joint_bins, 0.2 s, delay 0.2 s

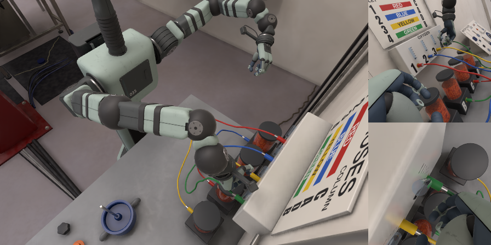R joints 122 2 53 35 65 -55 67, 665 -63 291, 39 79 -47, -8 -48 -88, 14, tips 14 21 90, 14 58 91, 5 37 62, -8 34 55. L joints 152 78 46 97 44 -48 -74, 466 303 285, -3 -53 -85, -76 56 -33, 14, tips 14 -21 90, 14 -58 92, 6 -36 62, -8 -33 55. Torso joints 730. Base. Camera 675 -316 861, -38 40 -83, 75 66 -3

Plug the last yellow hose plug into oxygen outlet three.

128 129 129 129 129 129 128 43 128 128 128 128 128 128 128 128 128 128 128 128 128 128 128 128 128 128 128 44 128 128 128 128 128 128 128 128 128 128 128 128 128 128 128 128
